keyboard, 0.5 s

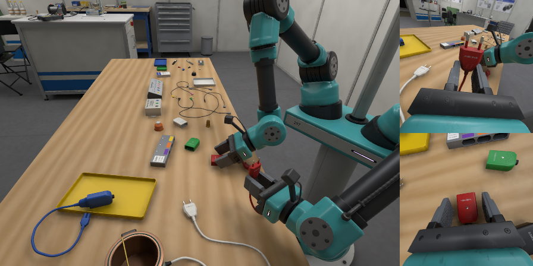R 77 496 609, -81 59 3, 4 0 100, 60. L 144 419 419, -59 0 81, 81 0 59, 26. Camera 1324, 1 55 83, 100 -2 0

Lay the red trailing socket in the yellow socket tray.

R> f4 x40 L> x25
